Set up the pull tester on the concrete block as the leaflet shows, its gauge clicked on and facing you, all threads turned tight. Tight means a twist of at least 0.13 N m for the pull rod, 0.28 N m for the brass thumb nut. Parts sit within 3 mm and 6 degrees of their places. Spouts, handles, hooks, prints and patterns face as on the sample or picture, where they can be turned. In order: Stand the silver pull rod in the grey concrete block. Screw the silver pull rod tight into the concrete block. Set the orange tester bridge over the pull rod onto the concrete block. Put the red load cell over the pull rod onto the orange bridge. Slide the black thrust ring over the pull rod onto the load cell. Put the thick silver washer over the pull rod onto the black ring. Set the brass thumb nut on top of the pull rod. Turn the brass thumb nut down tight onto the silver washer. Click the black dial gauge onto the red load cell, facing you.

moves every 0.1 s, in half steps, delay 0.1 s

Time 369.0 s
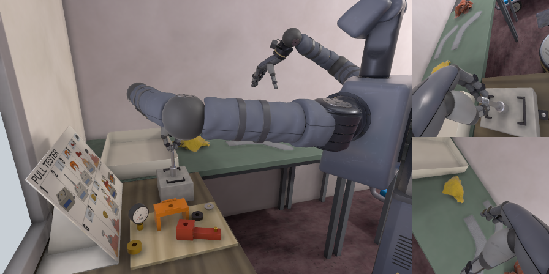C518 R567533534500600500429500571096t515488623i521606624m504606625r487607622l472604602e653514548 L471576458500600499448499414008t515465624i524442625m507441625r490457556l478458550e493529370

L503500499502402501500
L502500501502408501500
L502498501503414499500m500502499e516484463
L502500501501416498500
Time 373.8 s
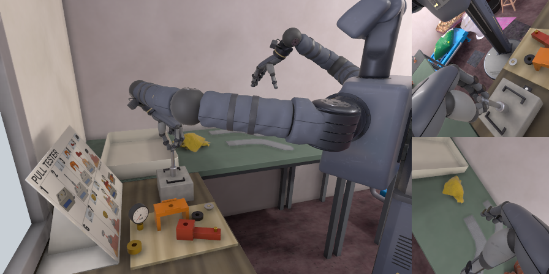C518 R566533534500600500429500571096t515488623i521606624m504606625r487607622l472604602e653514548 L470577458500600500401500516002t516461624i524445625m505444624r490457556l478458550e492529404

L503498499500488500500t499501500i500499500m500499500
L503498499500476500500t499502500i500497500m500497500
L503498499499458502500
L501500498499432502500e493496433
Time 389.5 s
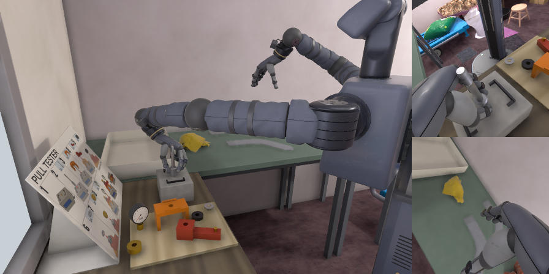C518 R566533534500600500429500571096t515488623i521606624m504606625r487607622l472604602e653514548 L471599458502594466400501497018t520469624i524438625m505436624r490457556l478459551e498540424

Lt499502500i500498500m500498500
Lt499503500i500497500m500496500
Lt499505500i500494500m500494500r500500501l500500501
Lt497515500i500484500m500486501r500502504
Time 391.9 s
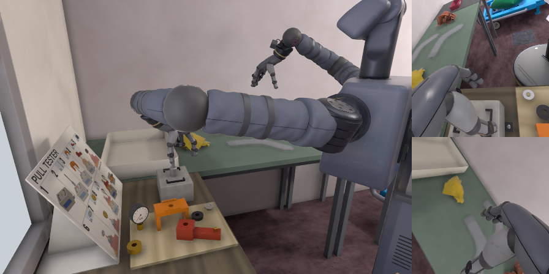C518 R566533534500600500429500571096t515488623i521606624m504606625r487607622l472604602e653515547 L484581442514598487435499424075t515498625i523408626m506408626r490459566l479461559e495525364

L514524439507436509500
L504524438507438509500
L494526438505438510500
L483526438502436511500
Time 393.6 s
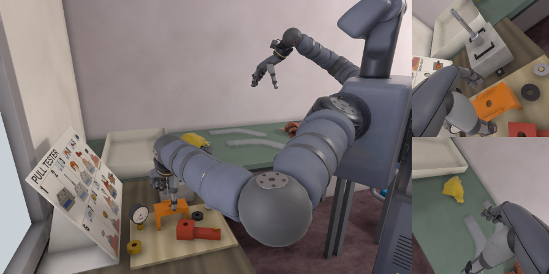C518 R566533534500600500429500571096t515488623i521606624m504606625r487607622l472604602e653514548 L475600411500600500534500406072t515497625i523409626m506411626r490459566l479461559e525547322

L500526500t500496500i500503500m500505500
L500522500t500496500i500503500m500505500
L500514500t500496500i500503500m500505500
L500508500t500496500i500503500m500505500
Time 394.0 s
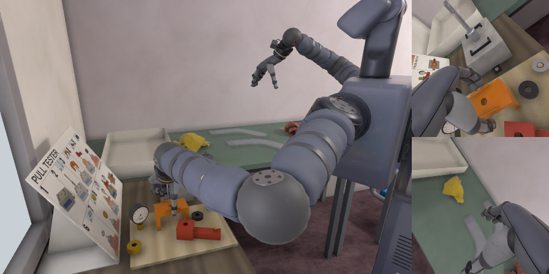C518 R566533534500600500429500571096t515488623i521606624m504606625r487607622l472604602e653514548 L475605411500600500534500406062t515492625i523413626m506417626r490459566l479461559e524546322

Lt500496500i500504500m500505500
Lt500496500m500505500
Lt500496500i500504500m500506500
Lt500496500i500504500m500500499
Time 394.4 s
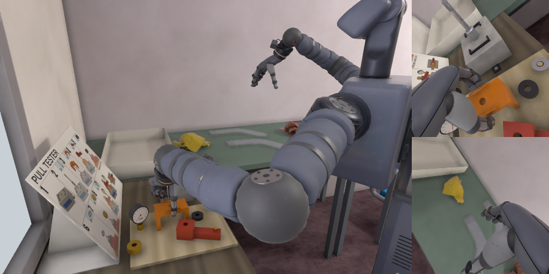C518 R566533534500600500429500571096t515488623i521606624m504606625r487607622l472604602e653514548 L475606411500600500534500406054t515488625i523417626m506421626r490459566l479461559e524546322

Lt500501500i500504500
Li500505500
Li500505500
Lt500499500i500501500
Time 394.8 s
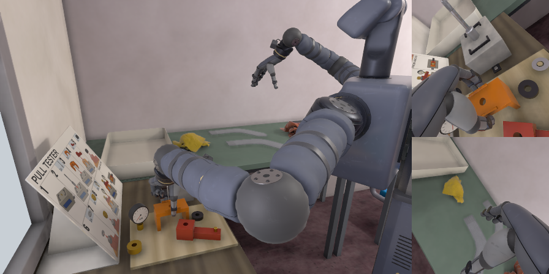C518 R566533534500600500429500571096t515488623i521606624m504606625r487607622l472604602e653514548 L475606411500600500534500406052t515488625i523422626m506421625r490459566l479461559e524546322

Lt500489499i500505499m500505500r500500499l500499499
Lt501478497i499509498m500509498r500500497l501499498
Lt502473494i499513497m500512497l501499497
Lt502475495r500500497
Lt502473494i499515497m499513497r500500497l500500498
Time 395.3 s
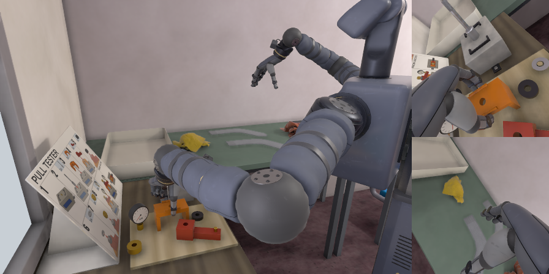C518 R566533534500600500429500571096t515488623i521606624m504606625r487607622l472604602e653514548 L475606411500600500534500406047t515485624i524423625m507423625r490459563l479460556e524546322

L500494500r500500497l500500498
L500478500r500500497l500500498
L499454502500502500500r500500497l500499498
L498422506502514501500
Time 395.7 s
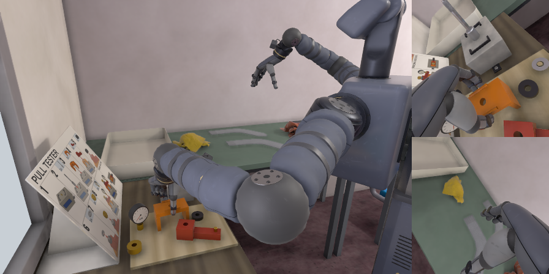C518 R566533534500600500429500571096t515488623i521606624m504606625r487607622l472604602e653514548 L475603411501600500534499406047t515485624i524423625m506423625r490460560l479460554e525546322

L496396509500528500500r500499497l500499498
L483390523500548500500
L468400539500566500500
L453422555500574500500r499499499l500499499
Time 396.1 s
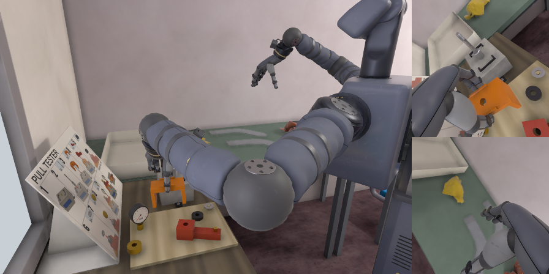C518 R566532534500600500429500571096t515488623i521606624m504606625r487607622l472604602e653514548 L471583415500600500502500400047t515485624i524423625m506423625r490459557l478459552e516541329

L450442564500576500500
L453456572500574500500e419426623
L464462578500574500500r500499499l500500499e432436635
L483462584501574503500e446450638
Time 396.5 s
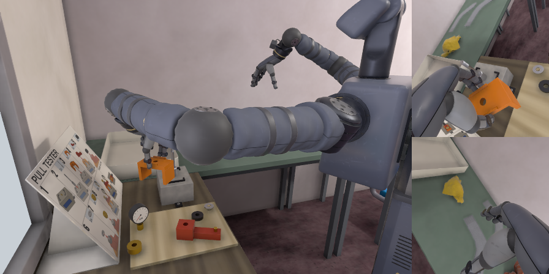C518 R566533534500600500429500571096t515488623i521606624m504606625r487607622l472604602e653514548 L461574430501600499449500414047t515485624i524423625m506423625r490458556l478458551e499526354

L505464588502574501500e458466638
L528464585502572501500e474474625
L542468580500566500500e485482612
L544474570499554502500e496484590
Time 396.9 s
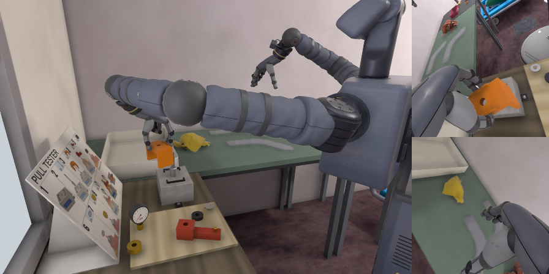C518 R566533534500600500429500571096t515488623i521606624m504606625r487607622l472604602e653514548 L465568448501600500413501451047t515485624i524423625m506423625r490457556l478458551e492521381

L540484558499540502500e498490572
L528500540500526500500e501500548
L517512523500514500500e500504528
L509512510e500502511
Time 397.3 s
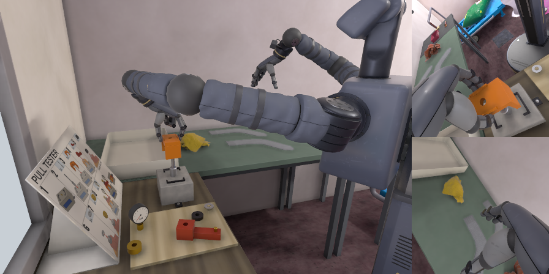C518 R566533535500600500429500571096t515488623i521606624m504606625r487607622l472604602e653514548 L471569458500600500404500472047t515485624i524423625m506423625r490457556l478458551e492520392

L506504502
L503498499
hold
hold
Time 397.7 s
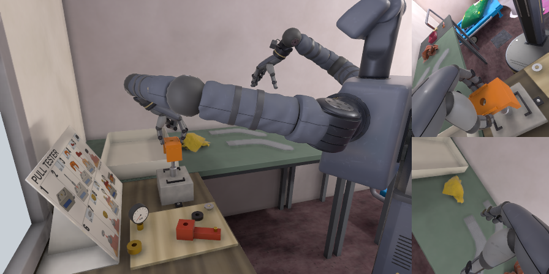C518 R566533534500600500429500571096t515488623i521606624m504606625r487607622l472604602e653514548 L471570458500600500404500472047t515485624i524423625m506423625r490457556l478458551e492521393

hold
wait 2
L505490498
hold
hold
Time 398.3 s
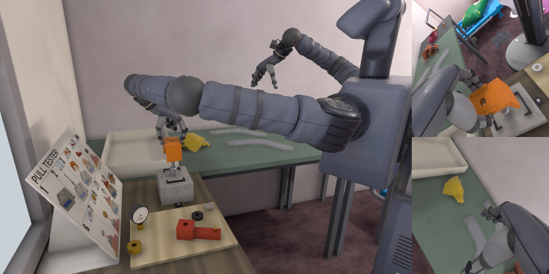C518 R566533534500600500429500571096t515488623i521606624m504606625r487607622l472604602e653514548 L471570458500600500404500472047t515485624i524423625m506423625r490457556l478458551e492521392

hold
L503492499502500501500
L503494499504502501500
L503496499
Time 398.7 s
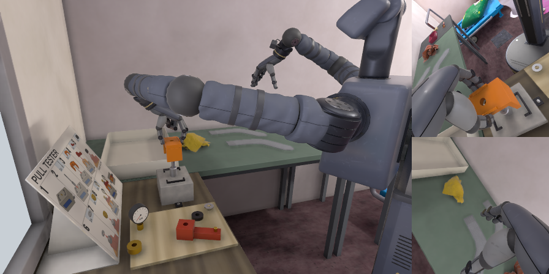C518 R566533534500600500429500571096t515488623i521606624m504606625r487607622l472604602e653514548 L471570458500600500404500472047t515485624i524423625m506423625r490457556l478458551e492521391

L504496500501502503500
hold
L502496501
L502500501
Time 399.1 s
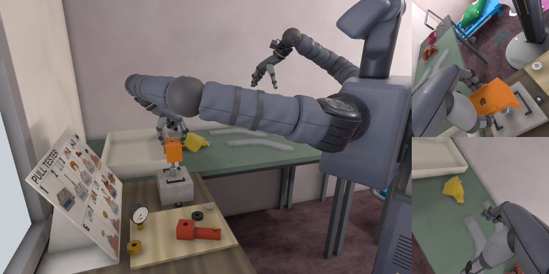C518 R566533534500600500429500571096t515488623i521606624m504606625r487607622l472604602e653514548 L471571458499600501404499473047t515485624i524423625m506423625r490457556l478458551e492521391

L503502499
L503500499
Lt501473494i499514498m500513496
hold
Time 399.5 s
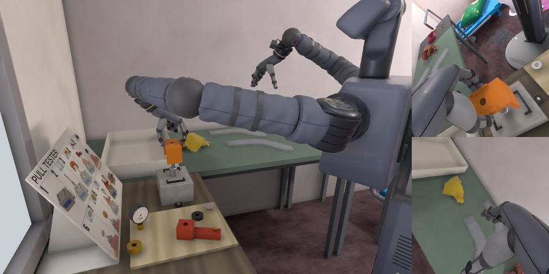C518 R566533534500600500429500571096t515488623i521606624m504606625r487607622l472604602e653514548 L471573458499600501404499473047t515485624i524423625m506423625r490457556l478458551e492522391

hold
L503510499
L503530499502500501500
L501540498e497516497
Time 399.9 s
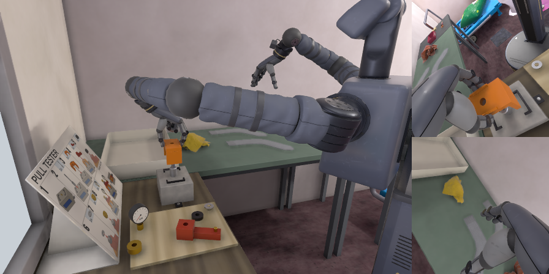C518 R566533534500600500429500571096t515488623i521606624m504606625r487607622l472604602e653514548 L471575458499600501404499473047t515485624i524423626m507423625r490457556l478458551e491524391

L501538498e498510499
L504536500e498514499
L504534500e498516499
L503524499e498514499
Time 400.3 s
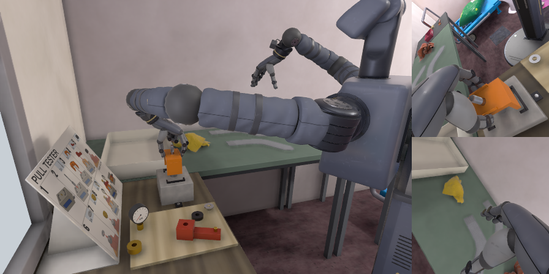C518 R566533534500600500429500571096t515488623i521606624m504606625r487607622l472604602e653514548 L471585458499600502404499473047t515485624i524423626m507423625r490457556l478458551e491527391

L500514500e500506500
L502506501e500504500
L503504499
L503500499
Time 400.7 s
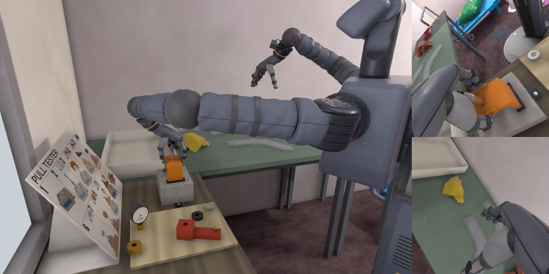C518 R566533534500600500429500571096t515488623i521606624m504606625r487607622l472604602e653514548 L471589458499600502404499473047t515485624i524423626m507423625r490457556l478458551e491529391

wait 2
L503500499t501486498i499507499m500507498
Lt500499500i500500501m500501500
Lt500501500i500498500m500498500
Lt500502500i500497500m500497500
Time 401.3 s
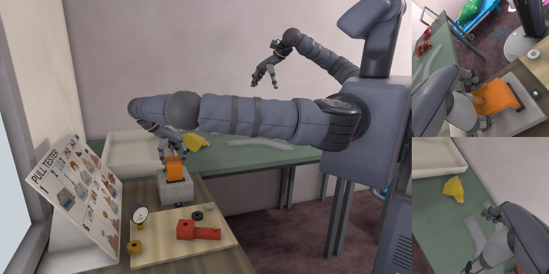C518 R566533534500600500429500571096t515488623i521606624m504606625r487607622l472604602e653514548 L471590458499600502404499473049t515487625i524423626m507423625r490457556l478458551e491529391

Lt500503500i500496500m500496500
Lt500506500i500493500m500492500r500501502l500501501
Lt500506500i500493500r500503503l501503503
Lt500503500r500502506l500501504
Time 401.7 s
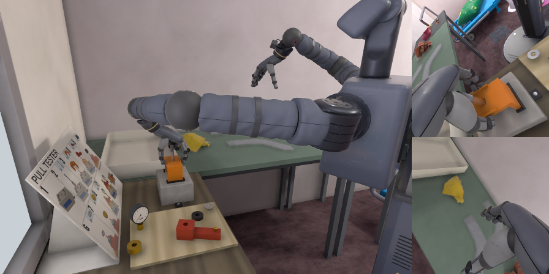C518 R566533534500600500429500571096t515488623i521606624m504606625r487607622l472604602e653514548 L472590458499600502404499473060t515492625i524417626m507417625r490458557l478459551e491529391

Lr500501504l501501503
Lr500500503l501500506
Lr500500502
L500498500r500500502
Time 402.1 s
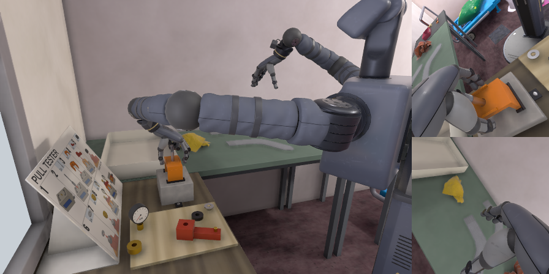C518 R566533534500600500429500571096t515488623i521606624m504606625r487607622l472604602e653514548 L472590458499600502404499473065t515493625i524413626m507414625r490460562l479461557e490529391

L500490500r500500502
L500476500r500500502e503484499
L502456494500494500500r500500502e503476486
L506434483500486500500r500500502e506468462
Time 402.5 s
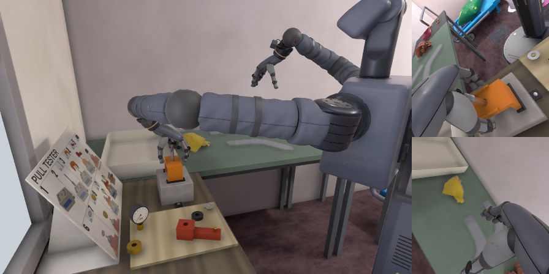C518 R566533534500600500429500571096t515488623i521606624m504606625r487607622l472604602e653514548 L471586458499600502404499473065t515493625i524413626m507414625r490460564l479461559e491526390

L514444452500472500500
L525482411500456500500
L531524384499440497500
L534550376499432497500
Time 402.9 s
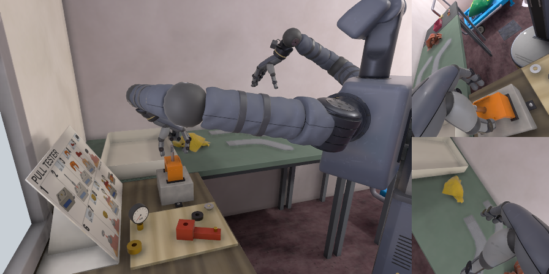C518 R567533535500600500429500571096t515488623i521606624m504606625r487607622l472604602e653514548 L475579445498600501414499449065t515493625i524413626m507414625r490460566l479461559e495526364

L535560380499428497500
L537560386501428498500
L537558390501432498500
L533554397499440497500e609566394
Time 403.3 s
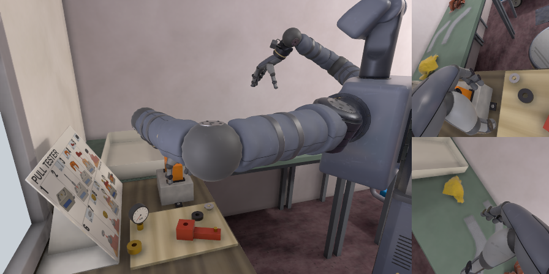C518 R566533534500600500429500571096t515488623i521606624m504606625r487607622l472604602e653514548 L483592420498600500451500413065t515493625i524413626m507414625r490460566l479461559e514539331

L526548409499450497500e604558417
L522542425501462498500e591544440
L517538442501474498500e571526459
L514532458498484499500e547520477
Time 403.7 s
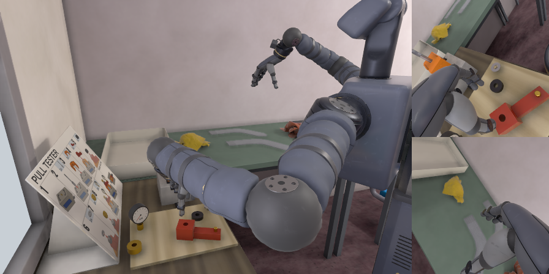C518 R566532534500600500429500571096t515488623i521606624m504606625r487607622l472604602e653514548 L488602401500600501483501401065t515493625i524413626m507414625r490460566l479461559e533549317

L507524475498490499500e529508485
L502512488e510502495
hold
hold
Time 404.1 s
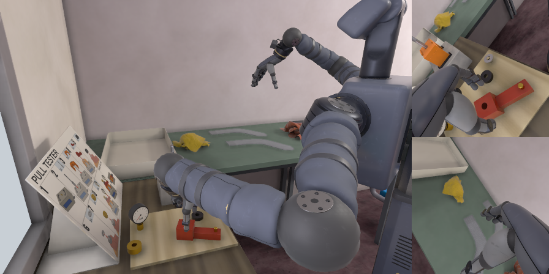C518 R566533534500600500429500571096t515488623i521606624m504606625r487607622l472604602e653515548 L490606397500600500490500401065t515493625i524413626m507414625r490460566l479461559e537551315

hold
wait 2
L497500501
hold
L499500502
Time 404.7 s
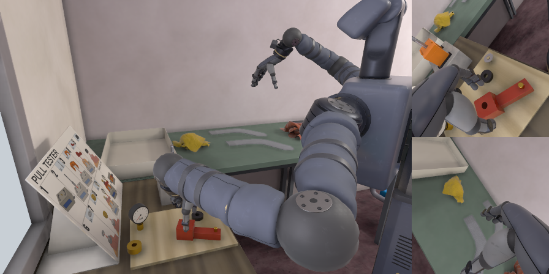C518 R566533534500600500429500571096t515488623i521606624m504606625r487607622l472604602e653514547 L489606397500600500489500401065t515493625i524413626m507414625r490460566l479461559e536550315

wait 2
L500508500t500497500i500502500m500504500
L500518500t500496500i500503500m500505500
L500526500t500496500i500503500
L501526498t500496500i500503500m500505500
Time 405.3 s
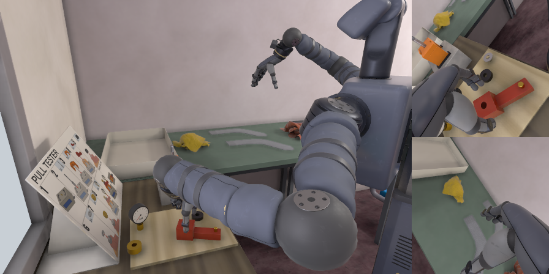C518 R566533534500600500429500571096t515488623i521606624m504606625r487607622l472604602e653514547 L489608397500600500489500401059t515491625i524415626m507417625r490460566l479461559e536550316

L501522498t500496500i500504500m500505500
L500516500t500496500m500505500
Lt500496500i500504500m500505500
Lt500496500i500505500m500505500
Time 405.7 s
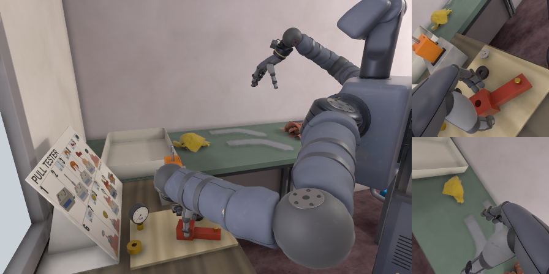C518 R566533534500600500429500571096t515488623i521606624m504606625r487607622l472604602e653514547 L489613397500600500489500401050t515486625i524419626m507423625r490460566l479461559e535550316

Lt500496500i500505500m500505500
Lt500496500i500506500m500505500
Lt500496500i500506500m499500500
Lt499500500i500507500m500499500
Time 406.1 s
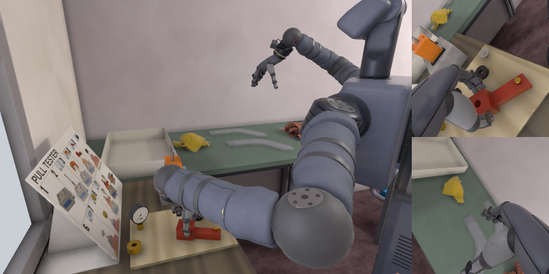C518 R566533534500600500429500571096t515488623i521606624m504606625r487607622l472604602e653514548 L489612397500600500489500401041t515483625i524426626m507428626r490460566l479461559e535550316

Li500507500
Lt500494499i500504499m500504499
Lt501482497i499507498m500509498r500500498l500500498
Lt503472493i499510496m499512496r500500497
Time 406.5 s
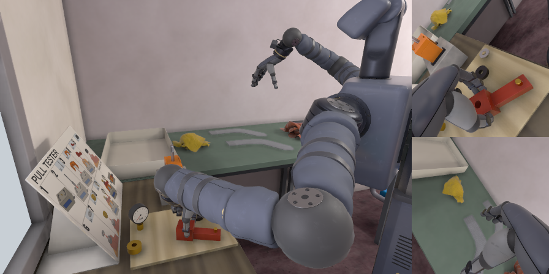C518 R566533534500600500429500571096t515488623i521606624m504606625r487607622l472604602e653514547 L489612397500600500489500401039t515483625i524429626m506428625r490460566l479461559e535550316

Lt503472493i498512497m500511497l501500497
Lt503472493i498514497m499513496r500500497
L502500501i498514497r500500497l501499498
Ll500500498
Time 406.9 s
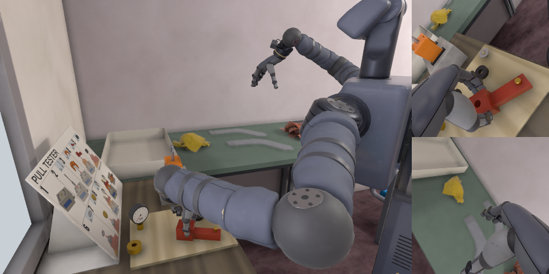C518 R566533534500600500429500571096t515488623i521606624m504606625r487607622l472604602e653514547 L489613397500600500489500401037t515481624i523429626m506429625r490460562l479461556e535550316

Lr500500497l500500498
hold
L499488502500498500500r500499497l500499498
L498468506500492500500
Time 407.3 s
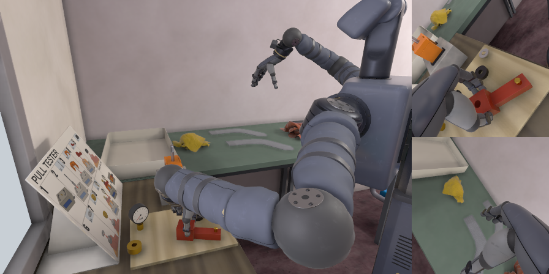C518 R566533534500600500429500571096t515488623i521606624m504606625r487607622l472604602e653515547 L489612397500600500490500401037t515481625i523429626m506429625r490460559l479460554e536550316

L492444522500480500500e499504502
L487422546501460498500r500499498l500499498
L482414566501444496500
L479420573501436496500
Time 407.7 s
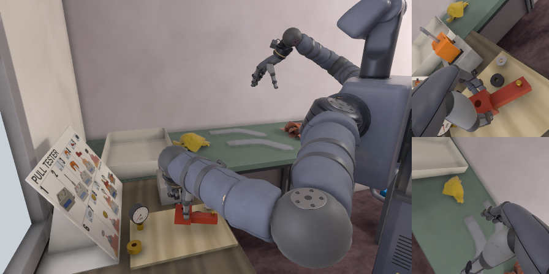C518 R566532534500600500429500571096t515488623i521606624m504606625r487607622l472604602e653514548 L487598405502600500516500401037t515481625i523429626m506429625r490459557l478459551e533548317

L477426577501430496500r499498499
L478430575502426494500
L479432573504424495500
L479434571503424497500
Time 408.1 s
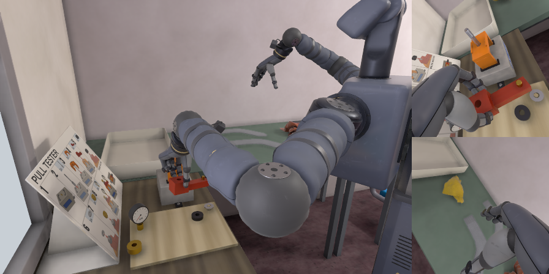C518 R566533534500600500429500571096t515488623i521606624m504606625r487607622l472604602e653514548 L482584421504600502563499423037t515481625i523429626m506429625r490457556l478458551e520542325

L479434571505424498500
L479434571505424498500
L477432573505424498500e424438606
L478430575505424498500e432426622
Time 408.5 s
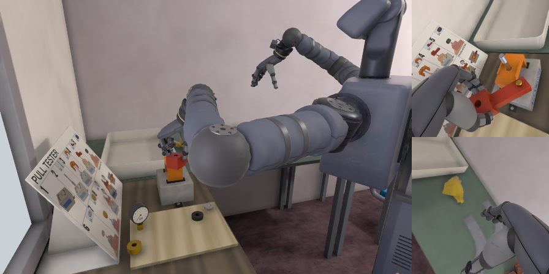C518 R566533534500600500429500571096t515488623i521606624m504606625r487607622l472604602e653514548 L477571436503600507595500467036t515481625i523429626m506429625r490457556l478458551e503531344

L477428577504426500500e446422631
L480432582504432500500
L479450578504442501500
L483484568502458501500
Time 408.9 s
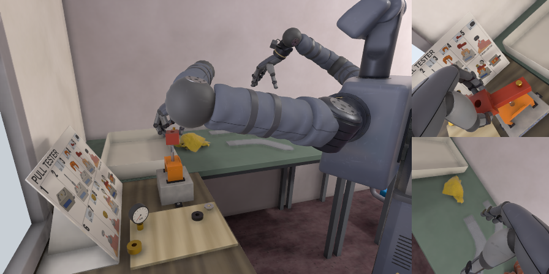C518 R566533534500600500429500571096t515488623i521606624m504606625r487607622l472604602e653514548 L472558453498599510599500516036t515481625i523429626m506429625r490457556l478458551e494517372

L486516548502474501500
L493532523
L499532504
L501520496
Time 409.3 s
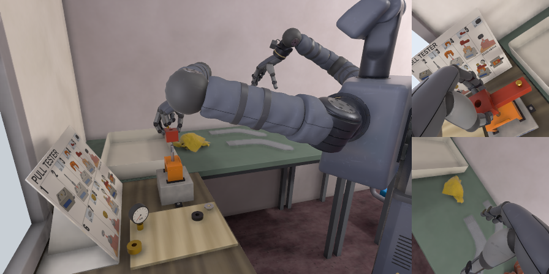C518 R566533534500600500429500571096t515488623i521606624m504606625r487607622l472604602e653514548 L470564460497599510596500528037t515481625i523429626m506429625r490457556l478458551e493518381

R503498499 L501506498
hold
Lt501473493
hold
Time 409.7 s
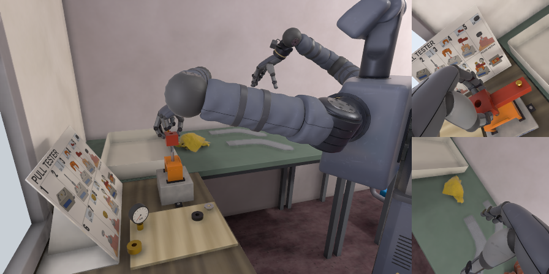C518 R566533534500600500429500571096t515488623i521606624m504606625r487607622l472604602e653514548 L470565460497599511596500528037t515481625i523429626m506429625r490457556l478458551e493518381

L503496499
L503496499502500501500
L503498499504500501500
L503498499503500503500
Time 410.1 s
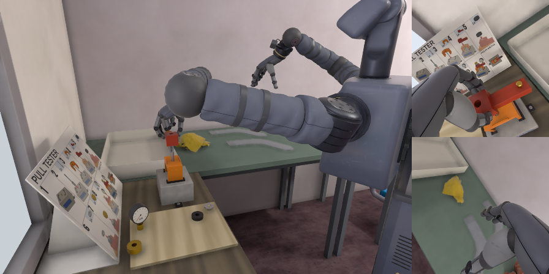C518 R566533534500600500429500571096t515488623i521606624m504606625r487607622l472604602e653514548 L470565460496599512596500528036t514481625i523429626m506429625r490457556l478458551e493519380

L503498499503500503500
L503500499
hold
L500502500
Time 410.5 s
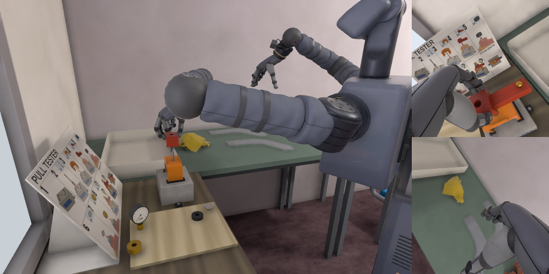C518 R566533534500600500429500571096t515488623i521606624m504606625r487607622l472604602e653514548 L470566460495599513596501527036t514481625i523429626m506429625r490457556l478458551e493519380

L500504500
L501504498e502494501
L503500499
Lt503473493m500513496
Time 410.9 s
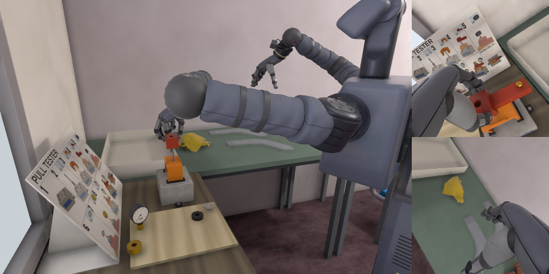C518 R566533534500600500429500571096t515488623i521606624m504606625r487607622l472604602e653514548 L470567460495599513596501528036t514481625i523429626m506429625r490457556l478458551e493519380

hold
hold
L500510500
L500526500502498501500
